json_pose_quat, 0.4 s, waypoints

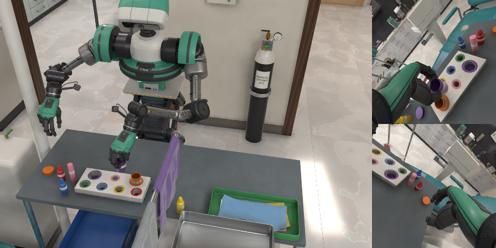R 492 -287 160, 0 0 -100, 100 0 0, 40, tips 15 19 125, 24 74 125, 6 75 125, -10 40 66, -21 39 59. L 599 38 133, 1 1 -100, -93 38 0, 32, tips 15 -22 124, 24 -70 125, 7 -68 125, -10 -42 56, -22 -42 51. Base. Camera 1621 497 1115, -79 -16 -59, -20 98 1
{"right": {"position": [0.492, -0.287, 0.160], "rotation": [0.002, 0.707, 0.707, -0.001], "gripper": 0.040, "thumb": [0.015, 0.019, 0.125], "index": [0.024, 0.074, 0.125], "middle": [0.006, 0.075, 0.125], "ring": [-0.010, 0.040, 0.066], "little": [-0.021, 0.039, 0.059]}, "left": {"position": [0.599, 0.038, 0.133], "rotation": [0.005, -0.559, 0.829, 0.000], "gripper": 0.032, "thumb": [0.015, -0.022, 0.124], "index": [0.024, -0.070, 0.125], "middle": [0.007, -0.068, 0.125], "ring": [-0.010, -0.042, 0.056], "little": [-0.022, -0.042, 0.051]}, "base": [0.000, 0.000, 0.000]}

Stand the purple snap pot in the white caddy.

{"right": {"index": [0.024, 0.075, 0.125], "ring": [-0.010, 0.041, 0.066], "little": [-0.021, 0.039, 0.060]}, "left": {"position": [0.595, -0.072, 0.106], "rotation": [0.004, -0.510, 0.860, 0.000], "gripper": 0.018, "thumb": [0.016, -0.036, 0.121], "index": [0.023, -0.062, 0.124], "middle": [0.006, -0.063, 0.123], "ring": [-0.011, -0.043, 0.056], "little": [-0.021, -0.042, 0.051]}}
